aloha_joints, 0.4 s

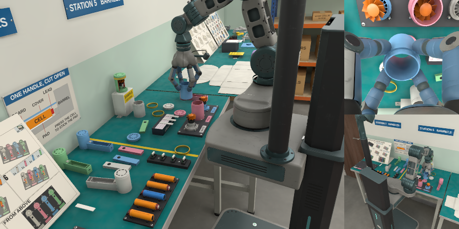R joints 88 -91 11 113 0 55 -53, 411 -146 140, 0 0 -100, 55 83 1, 48, tips 0 -33 156, 34 0 156, 0 33 156, -33 0 156. Torso joints 573. Base. Camera -200 849 592, 51 -73 -45, -84 -54 -8
[1.530, -1.585, 0.200, 1.972, -0.005, 0.964, -0.926, 0.30, 0.000, -0.033, 0.156, 0.034, 0.000, 0.156, 0.000, 0.033, 0.156, -0.033, 0.000, 0.156, 0.573, 0.000, 0.000, 0.000]

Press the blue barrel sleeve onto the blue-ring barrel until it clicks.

[1.657, -1.541, 0.133, 2.085, 0.002, 0.924, -1.100, 0.21, 0.000, -0.018, 0.150, 0.007, 0.000, 0.144, 0.000, 0.006, 0.144, -0.006, 0.000, 0.144, 0.573, 0.000, 0.000, 0.000]
